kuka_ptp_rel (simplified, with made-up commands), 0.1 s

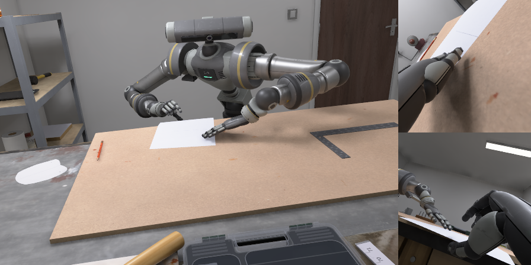R joints 62 59 -63 138 -126 -9 -167, 492 11 25, 14 90 -41, 37 33 87, 25, tips 13 14 104, 13 65 105, 5 37 62, -8 34 56, -18 33 50. L joints -47 87 74 122 116 -45 -50, 567 292 -14, 15 -12 -98, -43 88 -18, 25, tips 46 -88 62, 23 -121 81, 4 -130 85, -15 -122 82, -34 -105 70. Torso joints 115. Camera 1432 867 444, -72 -59 -37, -61 79 -7

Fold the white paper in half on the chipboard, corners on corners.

R: PTP_REL {A1 -2.17, A2 -2.68, A3 2.28, A4 -0.32, A5 0.21, A6 2.44, A7 -1.62}
R: GRIP(24.9)
L: GRIP(10.3)
